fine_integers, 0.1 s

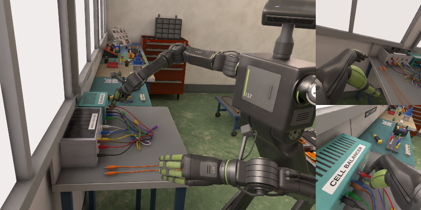R 513 -578 86, 44 -11 -89, -24 -97 1, 0, tips 16 37 125, 15 60 126, 6 45 63, -10 43 56, -22 42 51. L 526 161 191, -2 -85 -53, -96 17 -23, 96, tips 15 12 123, 21 -106 124, 4 -106 125, -13 -107 122, -28 -104 102. Base. Camera 872 685 602, -42 -83 -36, -90 42 6
51261,-57753,8602,29758,-3615,7062,8,1628,3737,12495,1546,6023,12568,639,4466,6320,-966,4262,5600,-2176,4161,5106,52613,16076,19097,13814,-18745,10206,9600,1505,1199,12309,2111,-10567,12423,400,-10620,12530,-1256,-10691,12154,-2816,-10436,10223,0,0,0

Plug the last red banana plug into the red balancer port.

51418,-57754,8664,29760,-3607,7071,35,1727,4597,12250,1659,5141,12279,633,4475,6323,-1017,4217,5619,-2134,4134,5125,52617,16095,19098,13814,-18748,10203,9600,1503,1195,12310,2112,-10563,12425,400,-10616,12531,-1257,-10692,12153,-2816,-10434,10224,0,3,1
